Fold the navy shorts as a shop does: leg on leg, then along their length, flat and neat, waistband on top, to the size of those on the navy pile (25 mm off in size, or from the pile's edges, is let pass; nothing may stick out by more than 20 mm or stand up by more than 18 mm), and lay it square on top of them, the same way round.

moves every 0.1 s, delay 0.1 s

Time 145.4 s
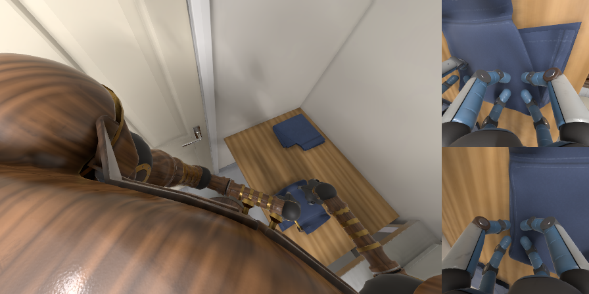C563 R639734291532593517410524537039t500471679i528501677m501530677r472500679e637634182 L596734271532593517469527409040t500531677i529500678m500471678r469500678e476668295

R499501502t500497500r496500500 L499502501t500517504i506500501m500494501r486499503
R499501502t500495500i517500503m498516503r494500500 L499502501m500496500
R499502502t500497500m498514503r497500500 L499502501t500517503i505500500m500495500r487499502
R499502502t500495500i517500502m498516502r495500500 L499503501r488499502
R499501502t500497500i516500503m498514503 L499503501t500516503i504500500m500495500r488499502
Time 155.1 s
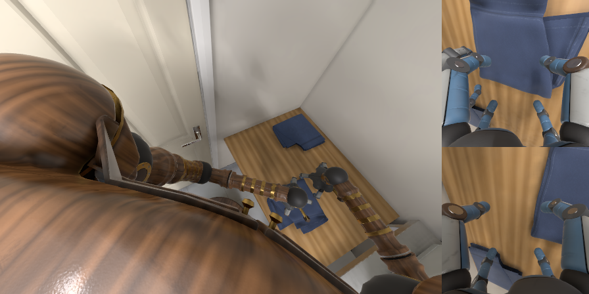C563 R646719303532593516411525537146t500417679i582500679m500583679r417500679e642632192 L599719282532593516470526408140t500580679i580500679m500421679r420500679e477667300

L498500500
hold
hold
R497500498t500503500i497500500m500497500r503500500 L498501500t500498500i497500500m500503500r503500500
R496502497t500506500i491500500m500491500r508500500 L498502501500501500500t500496500i494500500m500507500r506500500
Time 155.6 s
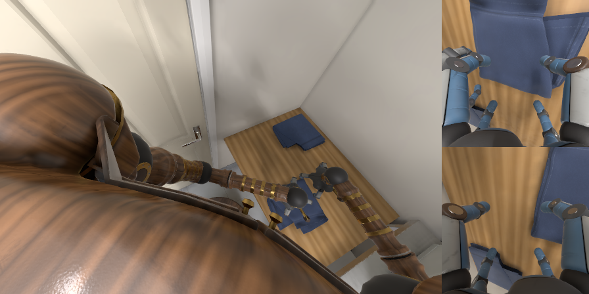C563 R645719303533593516411525537146t500417679i582500679m500583679r417500679e642632192 L599719282532593516470526408140t500580679i580500679m500420679r420500679e477667300

R495503497500501500500t500502500i498500500m500498500r502500500 L497503501t500486499i479500499m500521499r521500499
R495503496500502500500t500503500i495500500m500495500r505500500 L497503501500501500500t500497500i497500500m500504500r503500500
R494503496i497500500m500496500r504500500 L497504501500502500500t500498500i499500500m500500501r501500500
R494504496500501500500t500505500i495500500m500495500r505500500 L497505501t500498500i501500500m500498500r499500500e497500502
R494505496499502500500t500503500i495500500m500495500r505500500 L497505501500501499500i498500500e497500502
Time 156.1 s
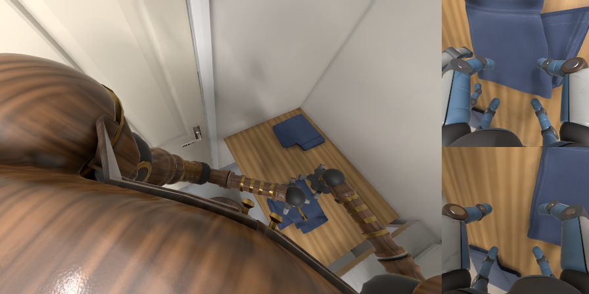C563 R643721301533593515411525539133t500423679i575500679m500575679r425500679e641633191 L598721283532593515467526409123t500573679i571500679m500430679r429500679e475667300

R495505496t500505500i495500500m500495500r505500500 L497505501500502499500t500498500i497500500m500503500
R495506496500502500500t500504500i495500500m500495500r505500500 L497506500499502500500i499500500m500501500
R495506496t500504500i495500500m500495500r505500500 L497506500499502500500t500493499i490500499m500510499r510500499
R495506497500502499500t500505500i495500500m500495500r505500500 L497506500500502500500t500498500i498500500m500502500r502500500
R496506497500502499500t500505500i495500500m500495500r505500500e494507500 L497506500t500495500i495500500m500505500r505500500
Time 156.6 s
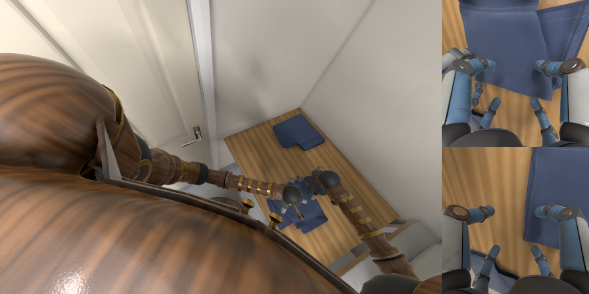C563 R641725299533593513413525542118t500430679i567500679m500567679r433500679e639636191 L597725283533593513464525410109t500565678i563500678m500437678r437500678e473668299

R497506498t500505500i495500500m500495500r505500500e494506500 L497506500500501500500t500496501i496500501m500504501r504500501
R497506499500501500500t500505500i495500500m500495500r505500500 L498507500
R497506499t500505500i495500500m500495500r505500500 L498507500500501500500t500495500i496500500m500504500r504500500
R498506499t500505500i495500500m500495500r505500500 L498506500t500494499i492500499m500508499r508500499
R499506499t500505500i497500500 L498506500t500487498i481500496m500518496r519500496
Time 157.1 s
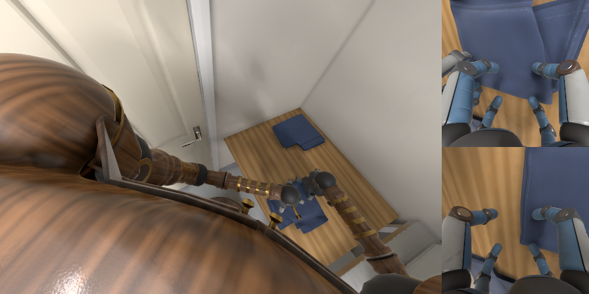C563 R640729298534593512414525544103t500438679i560500679m500560679r440500679e636638191 L597729283533593512462525411096t500559678i558500679m500443679r442500679e472668298

R499506499t500508499i489500498m500489498r511500498 L498506499t500500501i501500500m500499500r499500500
R498505499t500502500i499500500m500499500r501500500 L498505499t500504501
R498505500 L498505500t500506501
R499504500m500505501 L498505500
R499504499t500501500i500500501m500501501r501500500 L498504499t500499500i499500500m500500501r500501500
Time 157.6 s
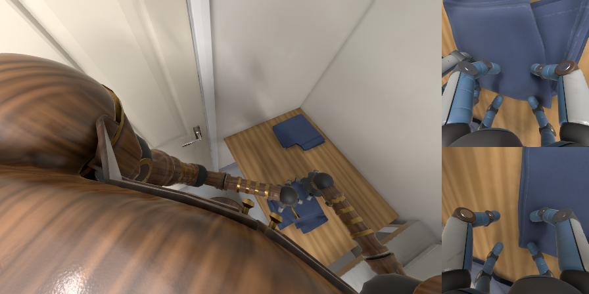C563 R640732299534593513414525543093t500442679i555499678m500555678r443500679e636639191 L597732283533593512462525411094t500556678i558500679m500442678r443499678e471669297

Ri501501501m500502501r501500500 L498503499t500496499i493500499m500507499r506501499
R498503499t500503500i500501501m500500501r503500500 L497503499t500491498i485500497m500515497r514501497
R498503499t500503499i497501500m501497500r504500499 Lt500483496i474500493m500526492r525501493
R498503499t500509498i489501498m501489498r513500497 L498501500t500479494i470500490m500530490r530501490
R498503499t500501500i500502501m501501501r501500500 L498501499t500486496i481500494m500519494r520500494
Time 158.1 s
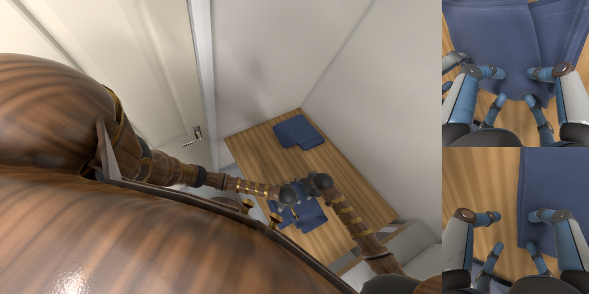C563 R640733298533594513413525543086t500446678i551498678m499552678r446500678e636639191 L596733283533594512462525411060t500542675i538500674m500462674r461500674e471669297

R498502499t500507499i491502498m501491499r510500498 L497500499t500495499i494500499m500506499r507500499
R498501499t500499501i503502502m502502502r498500502 L497499499t500504503i506500504m500494504r495500504
Rt500503500i496502500m502497500r505500500 L497500499t500509505i515500507m500486507r486500507
R498501500t500510497i485502496m502486496r515500496 Lt500514505i520500507m500480507r480501507
R497502499t500503501i500502502m502500502r501500501 L498500499t500510504i514500505m500486505r485501505
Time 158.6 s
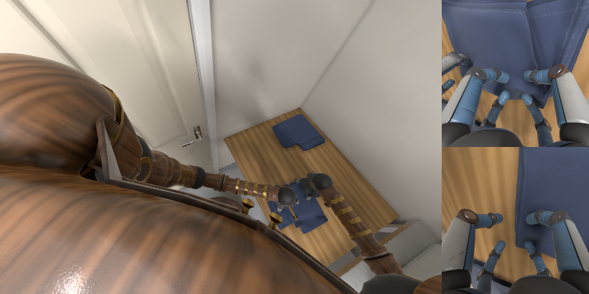C563 R639733298533593513413525543075t500451678i545498677m498545677r454500678e636639191 L595734283533593512462525411053t500538676i535500675m500465675r465499675e470669295

Rt500502500i497501500m501497501r503500500 L497500498t500509503r489501503e500500502
R498500499t500506499i492501498m501492498r508500498 L496501498t500505502r496501502e499500501
R497501499t500499501i503501502m501503502r499500501 Lt500499500i494500498m500506498r505501499e499500500
R497501499t500503500i496501500m501497500r504500499 L497502498t500493498i485500495m500515495r515501495
Rt500498502i506501503m501505503r494500503 L496503498t500484494i474500489m500526489r526501489
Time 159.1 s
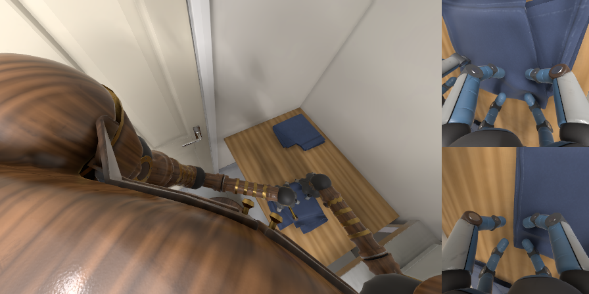C563 R638734298534593513414525544060t500457678i536499677m499537676r462500677e635639191 L595734282533593512462525411059t500539677i539500677m500461677r461499677e469670295

R497501499t500502500i499501501m501500501r503500500 Lt500477490i467500484m500533484r534501483
Rt500509497i489501496m501489497r513500496 L497501499i475500488m500525488r525501487
R497501499t500503501i502501502m501501502r501500501 Lt500491497i489500497m500511497r512500496
R497501499t500503499i497501499m502497499r503500499 L497500499t500498502i500499504m500499504r503502502
R497500499t500497502i505501503m502504503r495500503 Lt500502503i505499505m500495505r499502503
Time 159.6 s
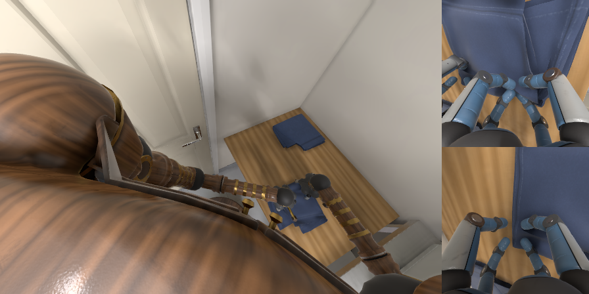C563 R638734297534593513414525544050t500463678i532499676m498533676r467500677e635640191 L594734282533593512462525411016t500522671i514501668m500486667r483498669e468670294

R497501499t500501500i502501501m502502501r500500501 L497500499t500503503i507499505m500493506r496502504
R497501499t500507498i493501498m501493498r509500497 L497500499t500502502i507499504m500493505r496502503
R496501499t500503500i502501502m502502502r501500500 L497500499t500503502i507499504m500492504r494502503
Rt500503499i497501500m502497500r505500498 L497501499t500507504i512500506m500487506r488502506
R498500499t500510496i486501494m502486494r516500493 L497501499t500508505m500487506r487502506
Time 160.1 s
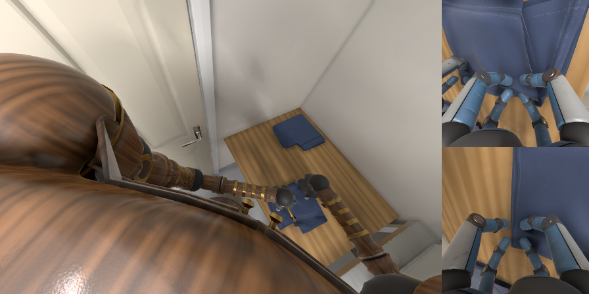C563 R637735297534593513414525544044t500466677i529499676m498529676r469500677e635640191 L593735282534593512462525411032t500527676i526500676m500475675r475498675e467670292

R497501499t500501502i501501503m502501503r500500502 L497501499t500505504i505500503m500493504r493502504
R497501499t500499503i505501504 L496501499t500501501i495500499m500504499r503502499
Rt500498503i506501505m501505505r494500505 L496502498t500492496i482500492m500518492r517502492
R497500499t500502499i500501501m501501501r502500500 L496503498t500484491i471500484m500530484r528502485
R497501499t500509496i490501496m501491496r514500494 Lt500480489i470500481m500532480r531501481
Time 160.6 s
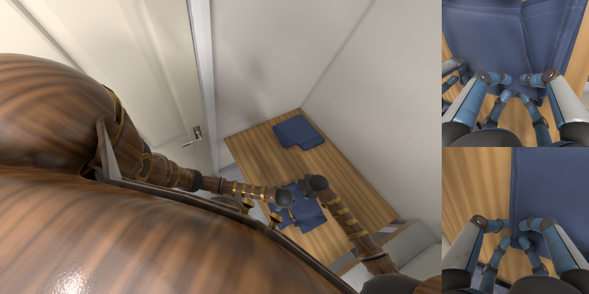C563 R636735297534593513414525544036t500470679i525499677m499525677r471500679e634640191 L592735281534593512462525411025t500523675i520500674m501478675r478499674e466671292

R497502499t500504500i502501502m501502502r502500500 L497501500t500483490i477500484m499525483r526502483
Rt500505498i494501497m501495498r507500497 L496501499t500485491i479498485m500524484r524503484
R498501499t500497502i504501502m501505503r495500503 L496502499t500485491i479498486
R498502499t500501502i501501503m501501503r500500503 L496502499r525503484
R498502499r499500503 L496502499
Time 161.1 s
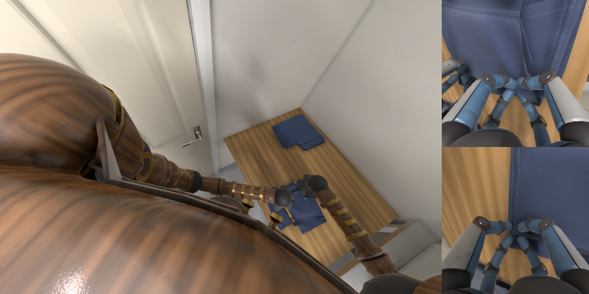C563 R635735297534593513414525544028t500475677i522499676m499522676r478500677e634640191 L592735281534593512463525411011t500516672i512502670m500486672r484497672e465671290

R497502499t500504501i500501503m501500503r503500501 L496502499i479498485m500525483
R498503499t500503499i499502500m502500500r505500498 L496502498r526504483
R498504499t500510495i489502494m502490495r515500492 L496503498
Rt500502500i500503501m502501502r502500500 Lt500485491
Rt500502501i504503502m503505503r501500502 Li478497484
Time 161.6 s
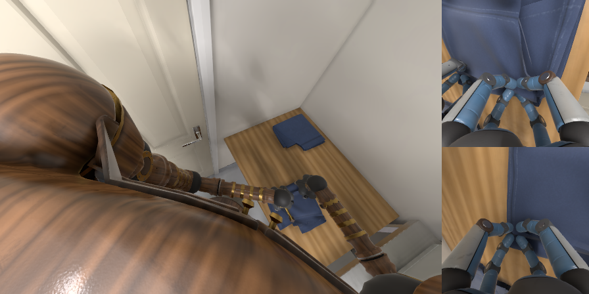C563 R634736296534593513414525544015t500483676i518496676m497517676r486500675e634641191 L591736281534593513463526411010t500516672i511503671m501486672r485496673e465671290

Lr526504482
Rt500503501r503500501 Lm499526482r527504482
Rt500504501i504503502r505500500
Rt500504500r506501500 Lt500485491
Rt500506499r506501499 Li478497484
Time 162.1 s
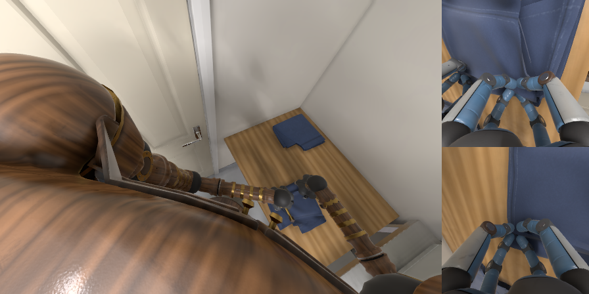C563 R634735296534593513414525544016t500484680i520497677m498519677r484499680e634640191 L591736281534593513463526411010t500515673i511503671m501485673r485496673e465671290

Rt500506499r507500499 Lr527504481
Rt500506499r503500498 Lt500485490i477497484m499527481
Rt500505500 Lr528504481
Rt500506500m502504502
Rt500506500 Lt500484490
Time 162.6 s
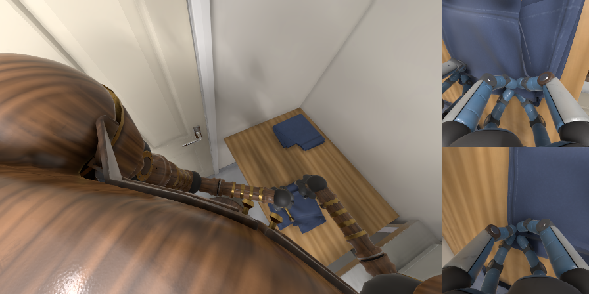C563 R634735296534593513414525544010t500490680i520497677m498519677r487500679e634640191 L591736281534593513463526411010t500515673i510503671m501485673r485496673e465671290

Rt500507500r501500500
Rt500512494i491503496m502491496r514500493
Rt500521485i476502486m502476486r529500481 Li477497483m499528481
Rt500530476i464502475m502464475r541499467
Rr541497468
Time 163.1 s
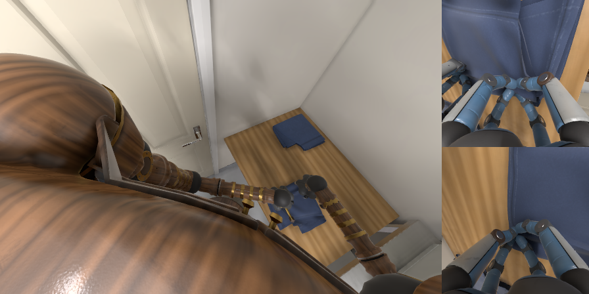C563 R634736296534593513414525544000t500497679i514498674m497515675r489503679e634640191 L591736281534593513463526411009t500515673i510503671m501486673r484496673e465671290

Rt500527479 Lm499528480r529504480
R500502499
L497503499
Li477497483
hold
Lt500484489
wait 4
R500501499t500523481i474501481m503472480r536497472 Lt500485490i479497484m499526481r528504481
R500500499t500511491i483501492m503481491r522497485 L497502499t500487492i482497487m499523485r524504484
R500500499t500490499i501502502m503500501r499497497 L497501499t500493496i489497493m499516491r517504490
R500499499t500489501i502502505m502501504r496498501 L497500499t500495498i492497496m499512494r514504493
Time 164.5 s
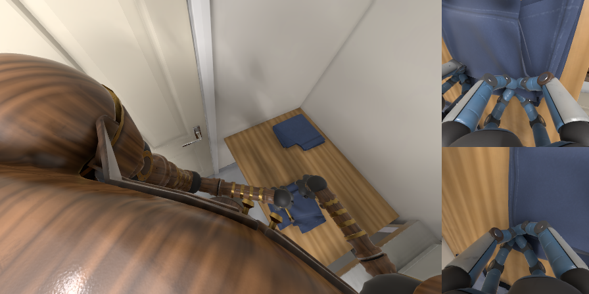C563 R634736296534593513414525544000t500496678i513498674m498514675r489502678e634640191 L591735281534593513463526411009t500515673i510503671m501486673r484496674e464671290

R500498499t500484501i508504504m502509504r490499501 L497499499t500498499i498497498m499507496r508504496
R499497499t500492501i506504503m502508504r495500501 L498498499t500506502i508497503m499496501r498504501
R499497499t500492500i512504502m502513503r492500500 L498498499t500512504i517497506m499487504r488504504e501499504
R498496500t500498500r497500500 L498497499t500510504i516497507m499488505r489505504
R498495500t500493500i515502502m501515502r493500500 L498496500t500513503i516498504m500484504r485504503
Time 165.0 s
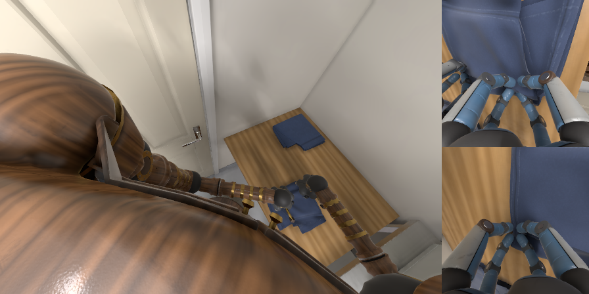C563 R635735296534593513414525544020t500480678i518500678m500519678r480500678e634640190 L591734281533593512462525411021t500522676i518501675m500481675r480497676e464671290

R498495499t500497501i511501502m501511502r497500501 L499495499i506499502m500489503r490504503
R499494499t500493500i514500501m501514501r492500500 L499494499t500512501i506500500m500491501r488503501
R499493499500499501500t500497500i509499500m500509500r496500500 L499493499500499500500t500508501i503500500m500498500
R500491499500498501500t500492500i511499500m500511500r491500500e503496497 L501491499501498500500t500509501i506500500m500497499r491501500
R501489499500497501500t500496500i502499499m499500499r495500500e504495497 L503489498501497500500t500502500r498499500
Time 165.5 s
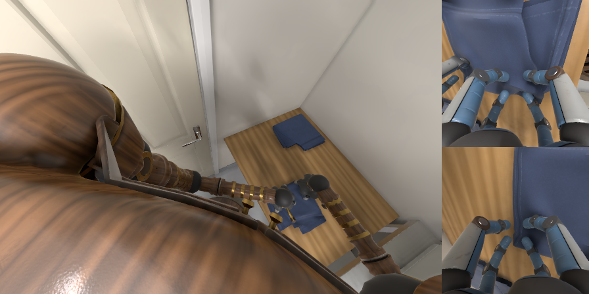C563 R634732296533594513413525543045t500471679i536502679m501536680r472500678e635639190 L591732281533594512463525411054t500538679i533500679m500465680r462502679e465671290

R502487500500497501500t500492500i502499499m499501499r491500500e506493498 L504488497501497500500i505500500m500496500
R502487500500498502500t500496500i497499499m499497499r495500500e506493498 L505488497500497500500t500499499i505500500m500496500r501498499
R502487500500497502500t500492500i503499500m500503500r492500500e506493498 L506488496500497500500t500501499i505500500m500495500r499499499
R503488500500497501500t500496500i501500500m500502500r496500500 L508488497501497500500i503500500m500497500
R504488500500496502500t500494500i505500500m500506500r493500500 L509489496501497500500t500503500i504500500m500496500r496500500
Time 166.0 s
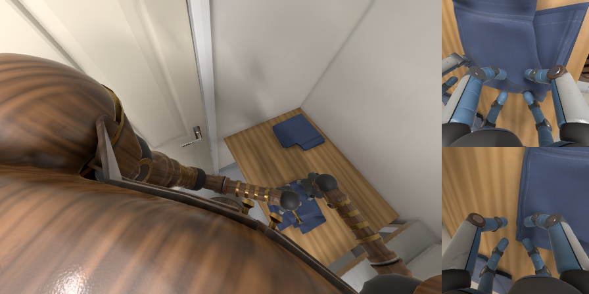C563 R635725296530594514410522538057t500462679i539500678m500539679r462500679e638635188 L594725279532594515468526409061t500541679i540500679m500460679r460500679e471669294

R503489500500495503500t500498500i503500500m500503500r497500500 L510489495501496500500
R504490499499495503500t500496500i504500500m500504500r496500500 L511490494501495500500t500503500i503500500m500497500r497500500
R506490499499495503500t500498500 L514490493501494500500
R507490499500494503500 L516491492501494500500t500501500
R507491499500494503500 L518490491501495500500
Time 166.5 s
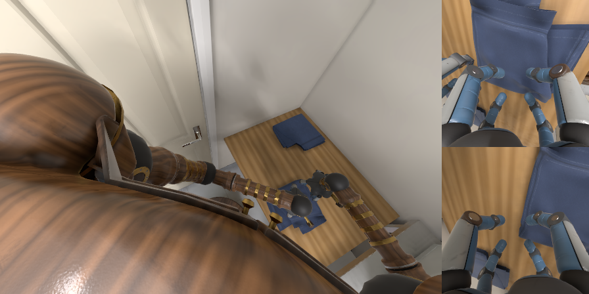C563 R638719296524596516406518530069t500456679i544500679m500544679r456500679e643629186 L601720277529593520476528407069t500545679i544500679m500456679r456500679e483665300

R508491499500494503500 L519491490501495500500
R508491499500495503500 L519492491500495500500
R505494499500497502500 L511494494500497500500e521489503
hold
L498499500
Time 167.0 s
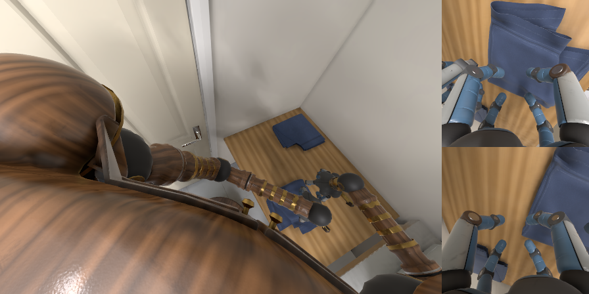C563 R642716296517597518403513520070t500456679i545500679m500545679r455500679e647622184 L610716273526593525485529406070t500545679i545500679m500455679r455500679e498659302

hold
hold
hold
B499499496
B497494482
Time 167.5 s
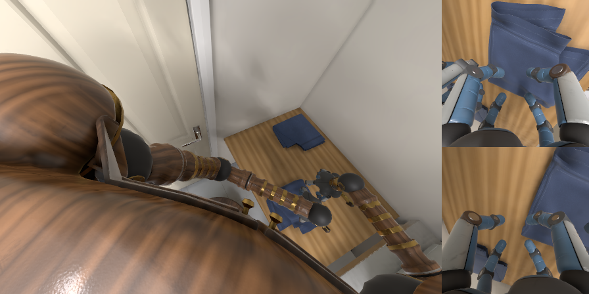C563 R642716296517597518403513520070t500456679i545500679m500545679r455500679e647622184 L610716272527593524485529406070t500545679i545500679m500455679r455500679e499659302

B494488464
B491484450
B489482444
B489482445
B491485453
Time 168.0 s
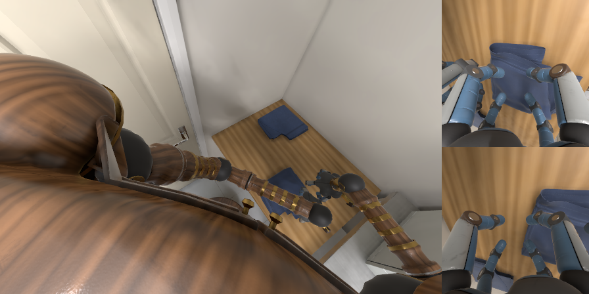C563 R642716295517597518403513521070t500456679i545500679m500545679r455500679e646622180 L610716272527593524485529406070t500545679i545500679m500455679r455500679e500659301

B495491468
B498497486
hold
hold
hold
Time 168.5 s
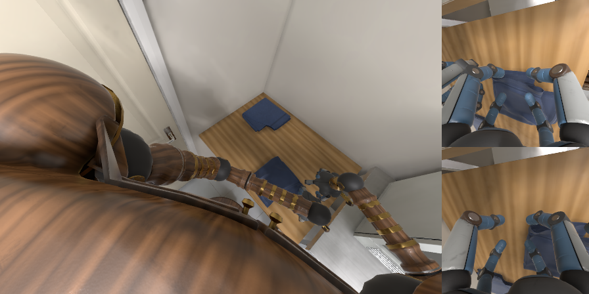C563 R642716297517597518403513520070t500456679i545500679m500545679r455500679e647622185 L610716273527593524485529406070t500545679i545500679m500455679r455500679e498659303

hold
hold
hold
hold
hold
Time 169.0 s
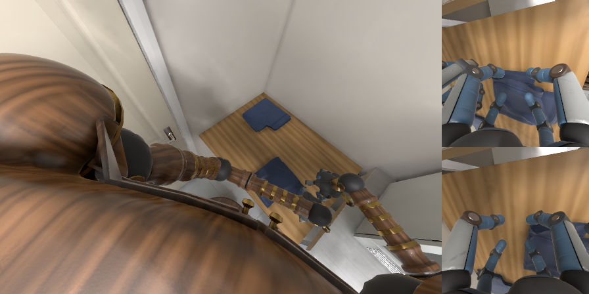C563 R642716296517597518403513521070t500456679i545500679m500545679r455500679e647622184 L610716273527593525485529406070t500545679i545500679m500455679r455500679e498659302

hold
R495500499500500501500t500502500i498500500m500497500r502500500 L495500501501500500500t500498500i498500500m500502500r502500500
R490502498501500503500t500504499i495500499m500494499r505500499 L492502502502501501500t500497499i494500498m500506498r505500499
R487503498502501504500t500513496i482500494m500481494r518500494 L490503503502501501500t500488496i481500493m500519493r518500494
R486504498502501504500t500504500i497500500m500497500r503500500 L488503504502501501500t500496500i496500500m500504500r503500500
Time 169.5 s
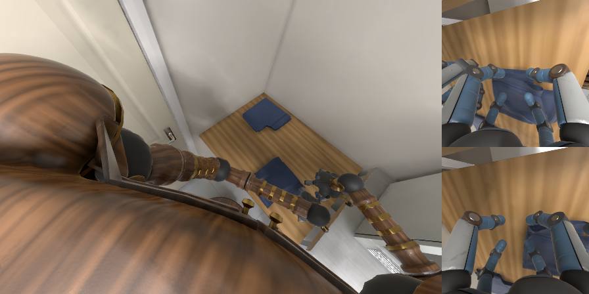C563 R640716296515597518403511521066t500457679i543500678m500542679r457500678e646622183 L609716273526593525484530406066t500543678i543500679m500457679r457500678e497659302

R486505498501500505500t500501502i499500502m500500502r501500502 L487504504502501502500i501500502m500499502r500500502
R485505498501500505500t500500501i499500500m500498500r501500500 L487506505503501502500t500502501i502500502m500498502r499500502
R486506499502501506500t500500501i501500501m500500501r499500501 L488506506503501502500t500492497i487500495m500513495r513500495
R486507498502501506500t500504498i495500498m500494498r505500498 L488506505503501502500t500499500i499500500m500501500r502500500
R487507498502501506500t500512495i484500494m500484493r516500494 L488507504503501502500t500494498i492500497m500508497r508500497
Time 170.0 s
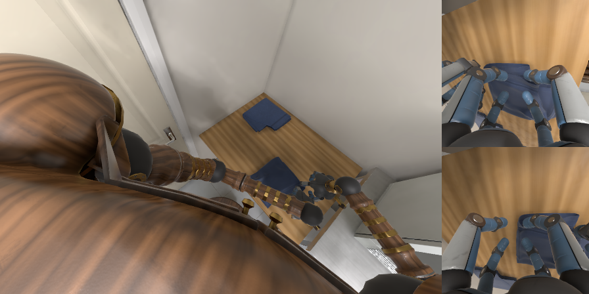C563 R632720295505598521403500522052t500463679i536500677m500534678r464500677e643625180 L602720276524593529481534408045t500534676i530500676m500470675r470500676e491662301

R488507499502500507500t500501500i501500501m500500501r499500501 L489508503503502502500t500504502i508500503m500492503r492500503
R490508499502500507500t500505499i494500498m500494498r506500498 L491508503504502502500t500503502m500493503e499500502
R492508499501501506500t500493503i509500504m500510504r491500504 L492508502504501502500e501499502
R494508500501501505500t500495502 L494508502e501499501
R495508500501500503500m500508503 L495508501501501501500
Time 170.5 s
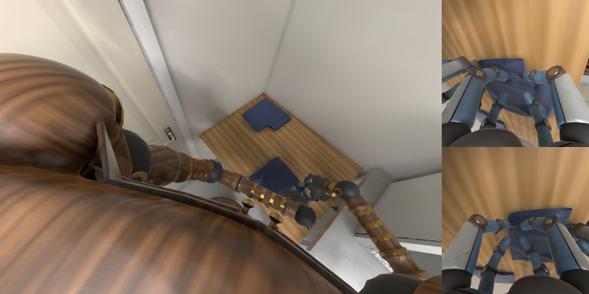C563 R627725295493597524404488523043t500467677i531500677m500530677r469500677e641627179 L597724278521592534477539411055t500538679i537500678m500463679r463500678e489663301

R496508500501500501500 L496508501
R496508500 L496509500
R497508500 L497509500
R497508500 L497508500
R498508500 L498507500
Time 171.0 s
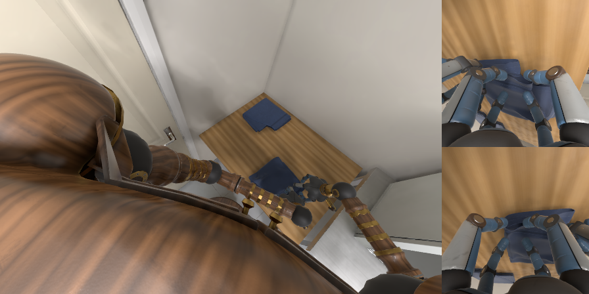C563 R625730295492596525404485523052t500464679i535500678m500535679r464500678e640629179 L596729279521591535476539411055t500538679i537500678m500463679r463500678e488664300

R498507500 L498507500
R498506500e497505502 L498506500
R499505500e497505501 L498505500
hold
L499500499
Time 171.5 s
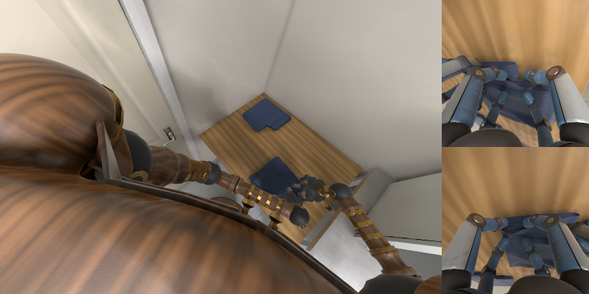C563 R625734295492596525404485523052t500464679i535500678m500535679r464500678e638631180 L596733279521591535476539411055t500538679i537500678m500463679r463500678e487664299

hold
hold
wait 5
R498499500t500503499i497500499m500496499r503500499 L498500500t500499500i499500500m500503499r501500500
R498500501t500510496i486500494m500485494r514500494 L497500500t500493498i491500497m500511496r509500497
R498500501t500519491i473500487m500472486r527500487 L497500500t500496500i497500500m500503500r504500500
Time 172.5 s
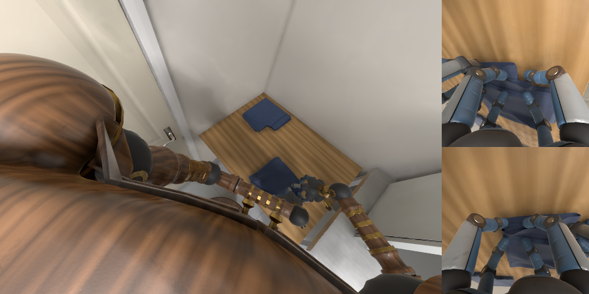C563 R625734296492596525404486523048t500466678i534500678m500533678r466500678e638631180 L596733279521591535476539411053t500537679i536500678m500464679r463500678e487664299

R498499501t500525486i465500479m500465478r535500479 L496500500t500493497i490500496m500510496r510500496
R498499501t500519490i474500484m500474484r526500484 L496500500t500501501i502500502m500498502r498500502
Rt500510495i484501491m501484491r515500492 L496500501t500498501i499500502m500501502r501500502
R498500501t500509496i488503494 L497501501
Rt500510496m500485491r515499492 L497501500t500498499i497500499m500504499r504500499
